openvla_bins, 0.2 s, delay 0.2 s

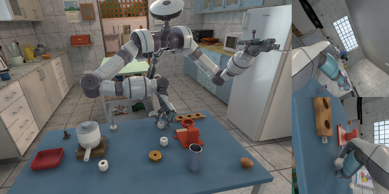R 94 159 941, -46 88 -10, 68 28 -67, 35, tips 21 19 153, 21 96 155, 8 54 93. L 537 -267 777, -87 10 -49, -50 -28 82, 119, tips 21 13 152, 30 -130 154, 6 -130 154. Camera 1388, -5 -90 -44

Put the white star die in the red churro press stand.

127 126 127 155 146 103 75 128 128 128 128 128 128 128 128 128 128 128 128 128 128 128 255 128 128 128 128 128 128 128 128 128
